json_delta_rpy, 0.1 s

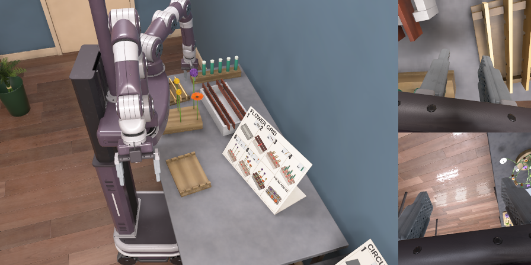R 102 -497 575, 5 -35 -94, 99 14 0, 94. L 225 559 122, 0 -1 -100, -100 0 0, 40. Base. Camera 275 -1140 1442, 0 69 -72, 100 0 0

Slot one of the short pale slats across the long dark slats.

{"left": {"position": {"x": -8.9, "y": 3.7, "z": -2.7}, "rotation": {"roll": 0.0, "pitch": 0.2, "yaw": 4.0}}}
